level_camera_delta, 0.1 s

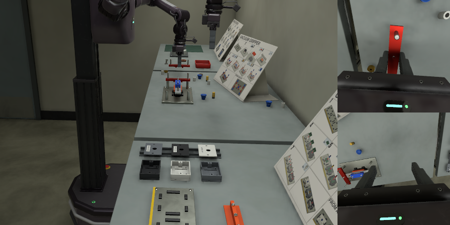R 179 234 1390, 0 100 0, -12 0 -99, 79. L 74 468 2038, 0 100 0, -5 0 -100, 23. Base. Camera 1390, 1 36 93, 100 -2 0

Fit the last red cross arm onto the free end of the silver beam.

R501500500500500500500 L496489473500499500477 B500500500
